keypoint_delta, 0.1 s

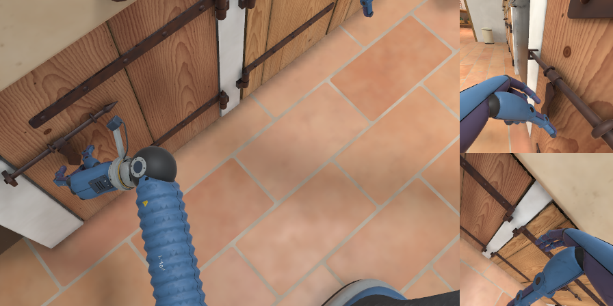R 201 732 583, 0 100 0, -65 0 76, 116, tips 15 -27 139, 23 111 142, 6 111 142, -11 111 137. L -322 995 345, -48 67 57, 76 0 65, 35, tips 15 -6 144, 15 -76 142, 6 -35 80, -9 -32 71. Camera 1427, 0 94 34, 100 0 0

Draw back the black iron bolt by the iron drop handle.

R500500500500500500500500500 L498500504497499497503499502t499499500i500502500m500501500r500500500
